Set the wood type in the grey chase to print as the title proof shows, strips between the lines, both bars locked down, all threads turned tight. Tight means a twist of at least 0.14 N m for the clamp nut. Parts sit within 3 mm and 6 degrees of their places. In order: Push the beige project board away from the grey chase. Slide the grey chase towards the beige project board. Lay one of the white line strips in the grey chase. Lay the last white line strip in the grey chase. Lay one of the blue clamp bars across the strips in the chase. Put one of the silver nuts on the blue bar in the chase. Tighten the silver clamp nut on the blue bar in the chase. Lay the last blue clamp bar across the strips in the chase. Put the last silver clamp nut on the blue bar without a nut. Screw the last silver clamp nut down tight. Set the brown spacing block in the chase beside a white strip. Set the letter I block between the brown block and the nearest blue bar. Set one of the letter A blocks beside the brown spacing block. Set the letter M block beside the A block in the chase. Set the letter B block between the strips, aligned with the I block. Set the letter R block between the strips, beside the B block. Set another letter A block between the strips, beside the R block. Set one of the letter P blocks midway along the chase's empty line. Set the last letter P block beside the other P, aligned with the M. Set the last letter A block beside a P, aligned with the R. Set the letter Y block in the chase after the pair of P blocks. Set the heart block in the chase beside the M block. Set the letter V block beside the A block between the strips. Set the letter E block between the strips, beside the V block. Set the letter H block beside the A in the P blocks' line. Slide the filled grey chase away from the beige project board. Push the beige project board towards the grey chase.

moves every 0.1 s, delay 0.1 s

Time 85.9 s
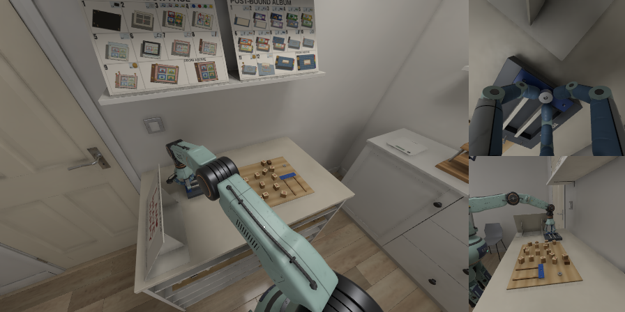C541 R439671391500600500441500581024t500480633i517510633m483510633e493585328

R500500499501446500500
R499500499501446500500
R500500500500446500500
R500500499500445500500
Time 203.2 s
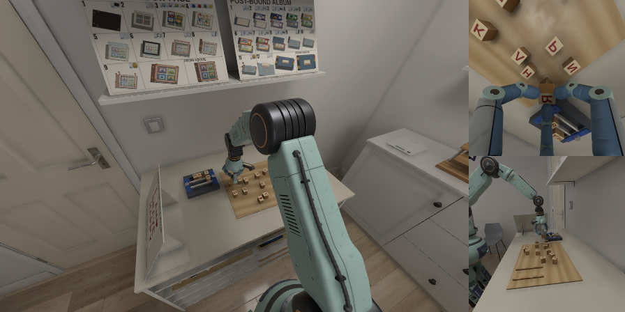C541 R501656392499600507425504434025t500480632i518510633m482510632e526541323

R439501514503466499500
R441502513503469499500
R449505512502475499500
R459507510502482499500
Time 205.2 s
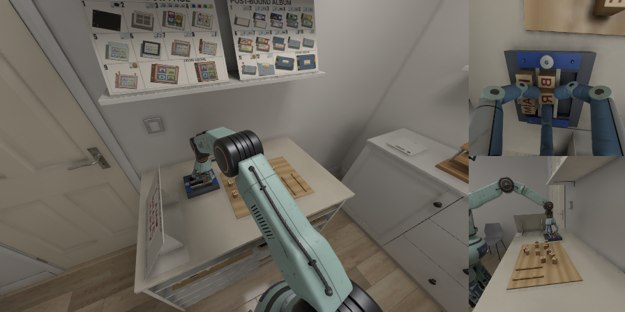C541 R463666401496599510489509401025t500480632i518510633m482510632e507563330

R501502498
R500502500497500499500
R499503502495500498500
R499505503494500497500
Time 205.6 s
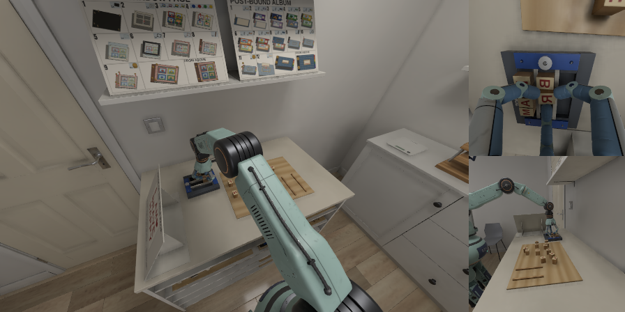C541 R463667400497600507489506401025t500480632i518510633m482510633e507565330

R499504503494500497500
R499502502496500498500
hold
hold
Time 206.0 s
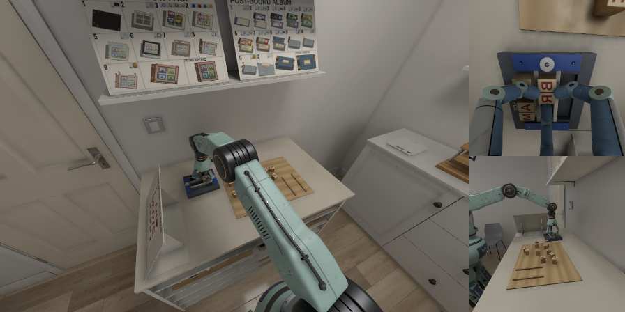C541 R463668401501600500489500401025t500480632i518510633m482510633e505573333

Rt500505497i492496495m508496495
Rt500502499i497498499m503499499
Rt500499500i501501500m499501500
Rt500497500i503502500m497501500
hold
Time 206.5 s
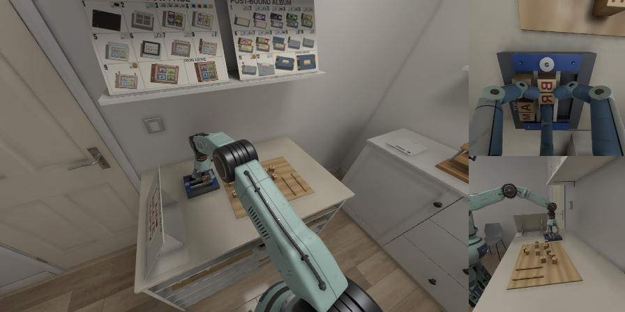C541 R463668401501600500489500401025t500480632i518510633m482510633e505573333

Ri502501500m498501500
hold
hold
R500496500500501500500t500499500i501501500m499501500
R503491500500504500500
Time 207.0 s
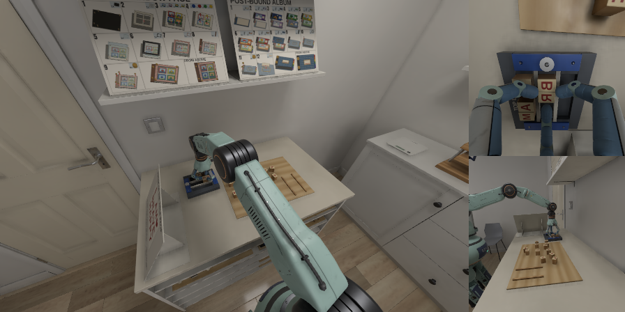C541 R463668401501600500489500401030t500477632i520512633m480511633e505573333

R517486501500513500500t500499500
R533484502500524500500
R548487502500536500500
R556495502499544500500
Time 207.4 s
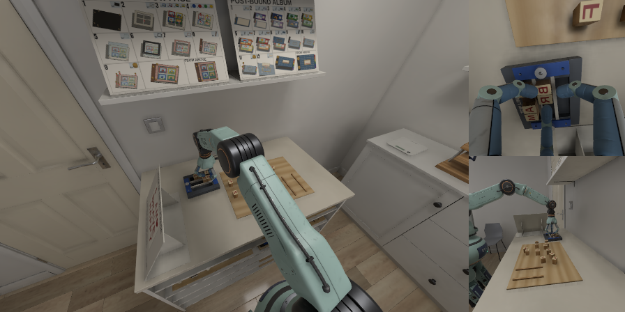C541 R470663402500600500469500405033t500476632i521512633m479512633e510566332

R556499503499548500500
R553499503500549500500
R552499503500549499500
R549500502499548499500
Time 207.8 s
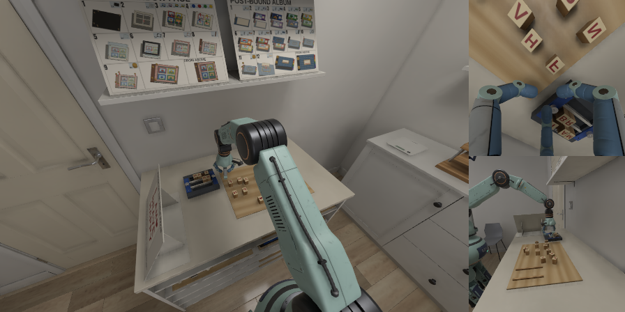C541 R494661403499600500414500448033t500476632i521512633m479512633e522555332

R549500502499549500500
R548500503499549500500
R548500503500550499500
R548500502500549499500
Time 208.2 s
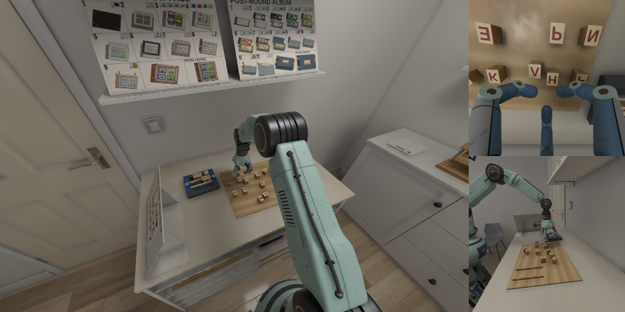C541 R516661404499600500402499520033t500476632i521512633m479512633e533551333

R550500502499548500500
R552500503499549500500
R556501503500549500500
R557502503500546500500
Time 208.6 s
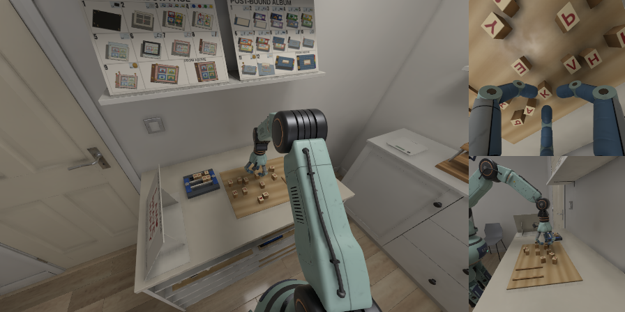C541 R538661405500600499443500582033t500476632i521512633m479512633e544550334

R550506502500538500500
R540510502500529499500
R523510501500517499500
R510508501500508500500
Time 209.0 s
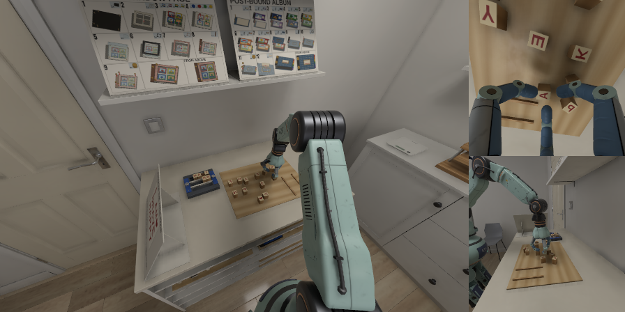C541 R560664406499600500498500600033t500476632i521513633m479512633e554551336

R502504500500503500500
R500502500
hold
R500500500
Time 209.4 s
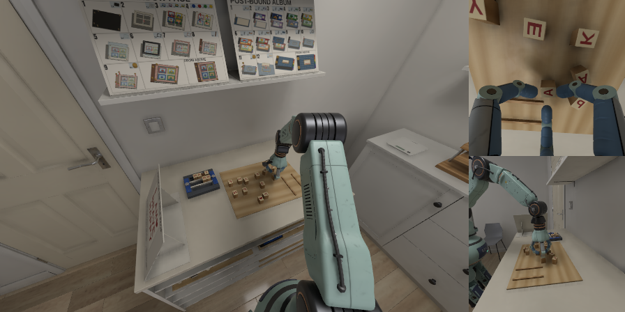C541 R563666407499600500506500600033t500476632i521513633m479512633e556553336

hold
hold
R500505501
R500509502500499499500
R500509502
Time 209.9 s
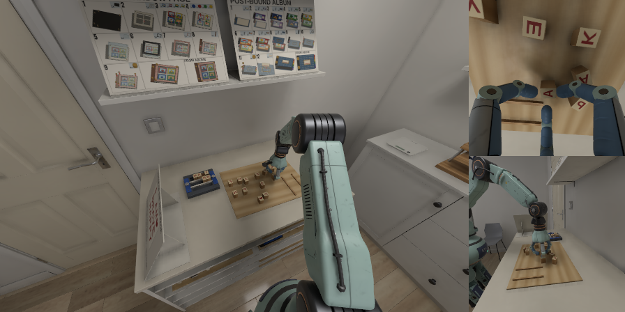C541 R563668407500600500505500600033t500476632i521513633m479512633e556553337

R499507501
R499506500
R500505500
hold
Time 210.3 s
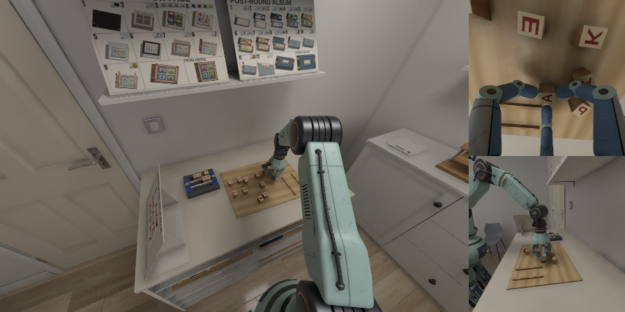C541 R562670407500600500505500600033t500476632i521513633m479512633e556556338

hold
Rt500505500i496497500m504498500
hold
Ri496497500m504498500
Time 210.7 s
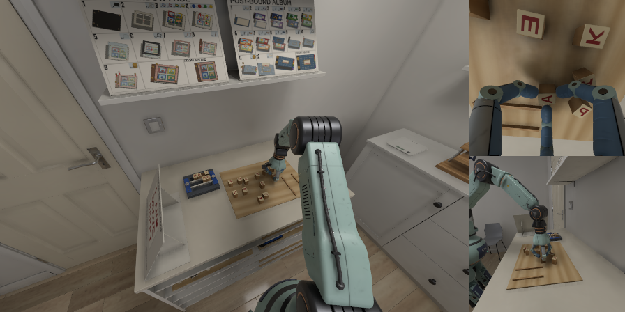C541 R563671407500600500505500600029t500478632i520511633m480511633e556556338

Rt500499500i499500500
Rt500501499i496498498m504498498
Ri495498497m505497497
Rt500503499i495497497m505497497
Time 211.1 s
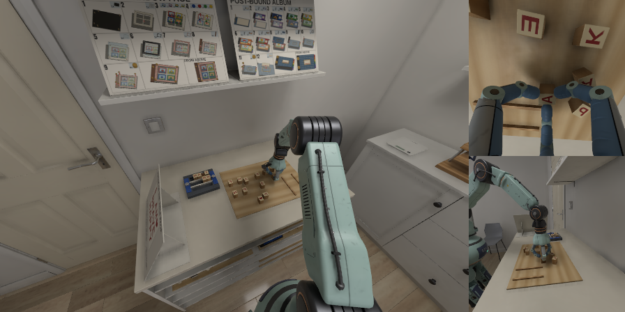C541 R563671407500600500505500600025t500480632i518510633m482510633e556556338

hold
Rt500503499i494497497m505497497
Rt500503498m506497496
Rt500504498i493496496m507496496
R500500500
R500496500500499500500t500505497i491495495m508496495
R498489500500496500500t500506497i491495494m509495495
R491475499500487500500
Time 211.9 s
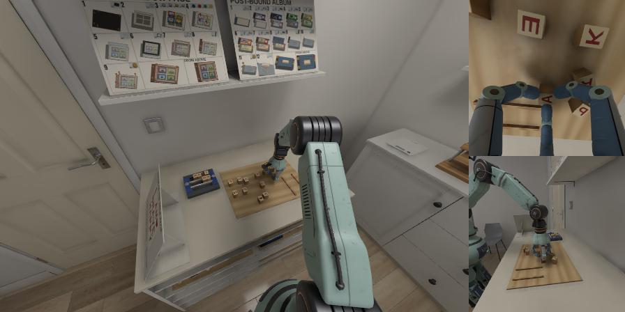C541 R563670407500600500504500600025t500480632i518510633m482510632e556556338

R481465498501477500500t500507496i489495493m510494494
R463470497501467500500
R447481496501459500500
R440492496501453500500
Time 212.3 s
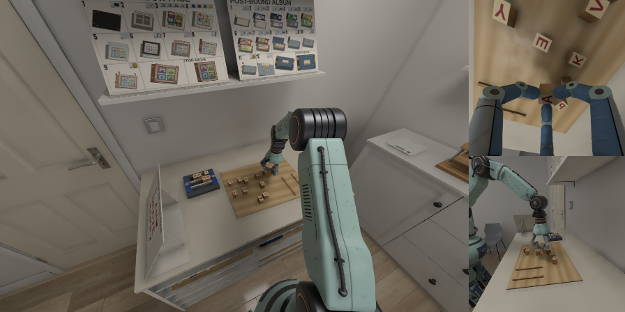C541 R553658407500600501471499596025t500480632i518510633m482510633e551548333

R440497496502451499500
R442500495502450499500
R443500495502449499500
R444501496502450499500
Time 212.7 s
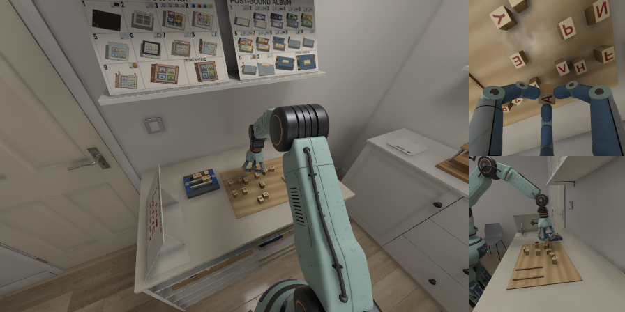C541 R527656404500600503414498551025t500480632i518510633m482510633e538546330

R444501496502450499500
R445500496502450498500
R445500495503450498500
R442500495503449498500
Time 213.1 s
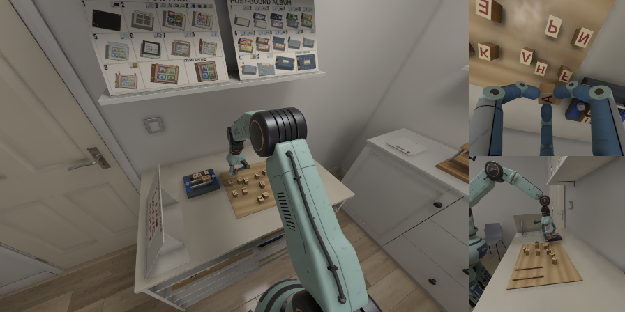C541 R499656402499600506406501467025t500480632i518510633m482510633e524549328

R440500495503450498500
R439501495503453497500
R439502495503456497500
R447504496502464498500
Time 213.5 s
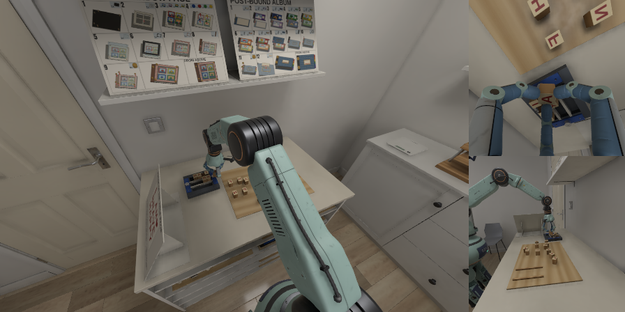C541 R473656400498600509453507412025t500480632i518510633m482510633e511556327

R457507497502473499500
R473509498501484500500
R488508499501492500500
hold
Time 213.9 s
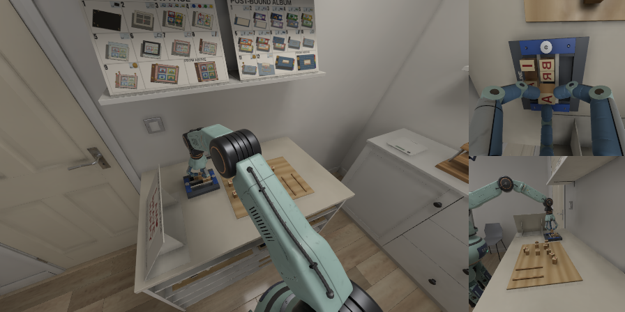C541 R457659398497600509486509401025t500480632i518510633m482510633e505562327

hold
hold
hold
R501504499500498501500
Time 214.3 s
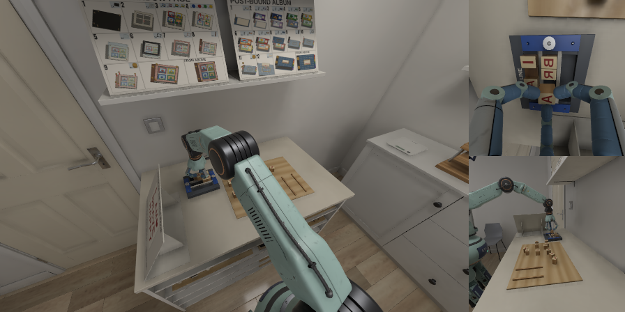C541 R456660398497599510488510401025t500480632i518510633m482510633e504563327

R501507498501496501500
R502508499
R502508500500499500500
R502508501
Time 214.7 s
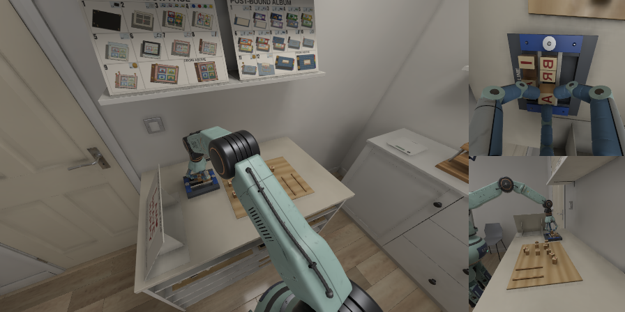C541 R457662398496599511492510401025t500480632i518510633m482510633e504562327

R502507501
R502506501
R501506500
R500504499
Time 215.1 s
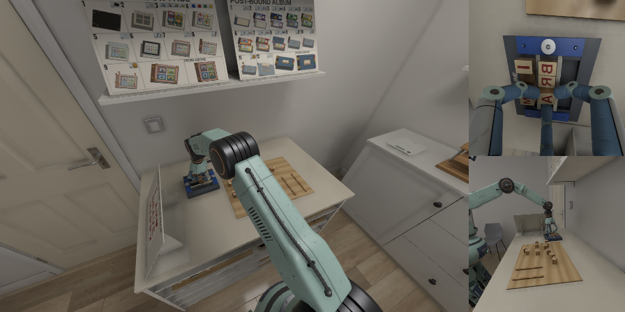C541 R458665398496599510492510401025t500480632i518510633m482510633e504564328

R500502498
R500502500498500499500
R500503501495500498500
R499504503494500498500
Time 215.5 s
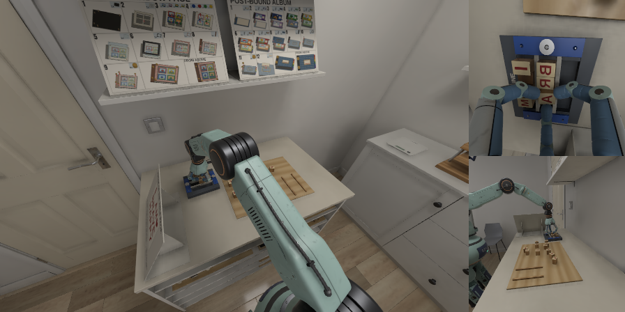C541 R458667398496599509492509401025t500480632i518510633m482510633e504565329

R499504503494500498500
R499502501
hold
hold
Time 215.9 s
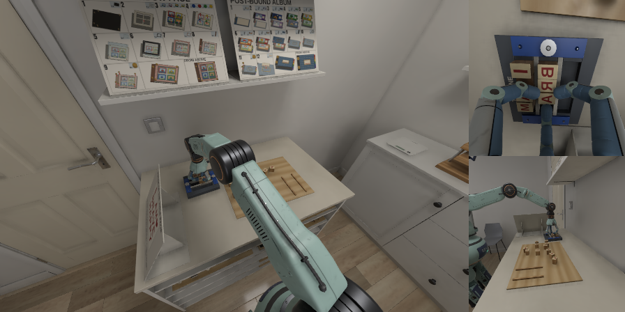C541 R458668399499600502492501400025t500480632i518510633m482510633e503572331

hold
Rt500504498i495497497m505498497
Rt500499500i499500500m501500500
Rt500498500i502501500m498501500
Rt500497500m497501500
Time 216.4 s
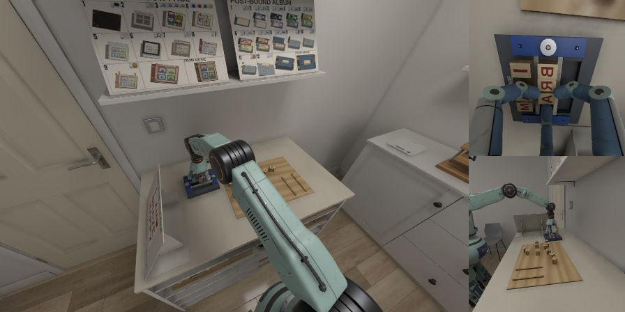C541 R457668399499600502492502400025t500479632i518510633m482510633e503572331

Ri503502500
Rm499501500
Ri501501500
hold
hold
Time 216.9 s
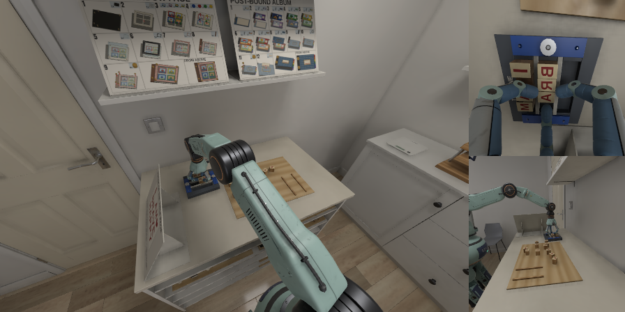C541 R457668399499600502492502400031t500477632i520511633m480511633e503572331

R501495500t500499500i501501500m499501500
R504489499
R519485495500501499500
R537484490
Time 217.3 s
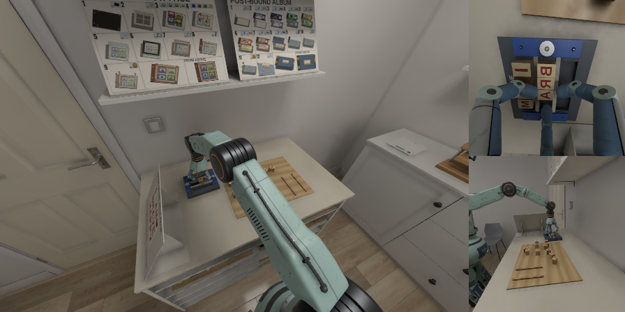C541 R459665398499600502492502400032t500476632i521512633m479512633e504570331

R552488486499502500500
R560494483499503500500
R562498482499503499500
R563499482499503499500
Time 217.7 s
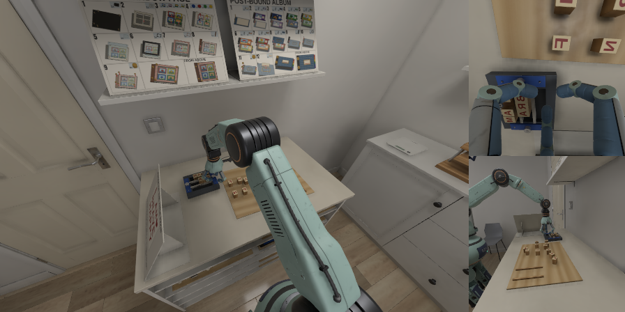C541 R486661391500600501488501401033t500476632i521512633m479512633e518549326

R563500483499503499500
R561501483499502499500
R555505485499502499500
R544509488
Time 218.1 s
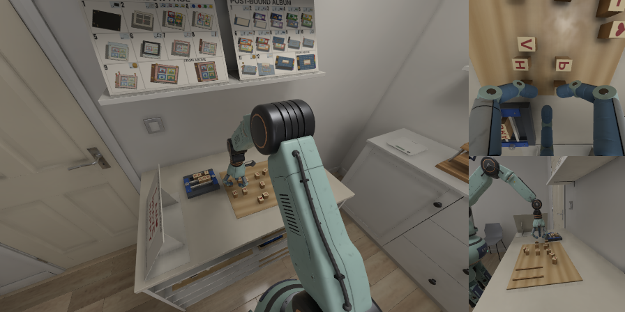C541 R510661385500600501485501401033t500476632i521512633m479512633e528541324

R526510493
R510509497500501499500
R503506499
hold
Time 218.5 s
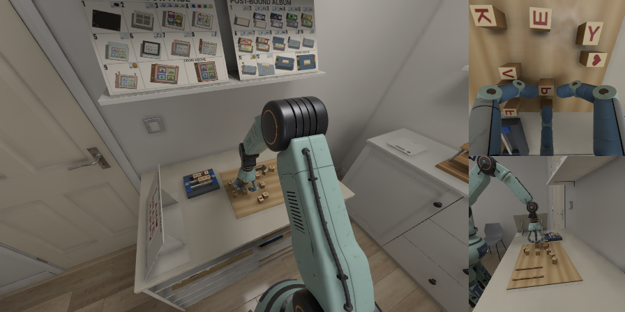C541 R520665382500600500483500401033t500476632i521512633m479512633e534539324

hold
R500505501
R500510501499499500500
R500510501
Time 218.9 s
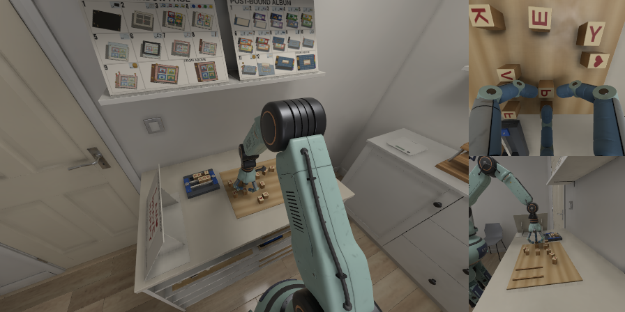C541 R520668382501600500484500401033t500476632i521512633m479512633e533541326

R500508501
R500507500
R500505500
hold
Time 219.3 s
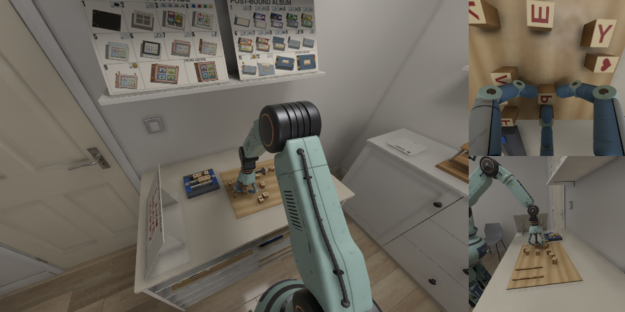C541 R520671382501600499484499401033t500476632i521512633m479512633e533543327

hold
Rt500505501i496497500m505497500
hold
Rt500505500i496497500
Rt500499500i495498500m500500499
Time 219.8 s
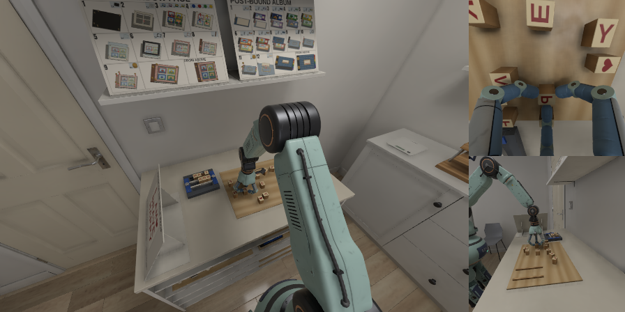C541 R520671382501600499484500401027t500479633i519511633m481511633e533543327

Rt500502498i496498498m504497497
Ri495498496m506496496
Rt500503498i497498497m506497497
Ri497499498
